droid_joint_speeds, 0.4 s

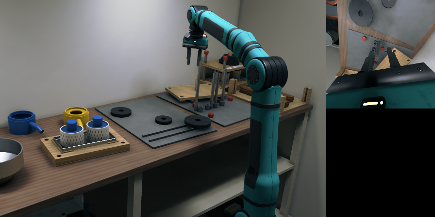R joints 0 3 79 1 98 41, 676 4 268, 0 1 -100, 66 75 1, 36. Base. Camera -971 903 749, 85 -39 -36, -40 -92 6

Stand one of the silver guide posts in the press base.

[0.09, 0.03, 0.03, 0.00, -0.06, -0.09, 0.67, 0.000, 0.000, 0.000]
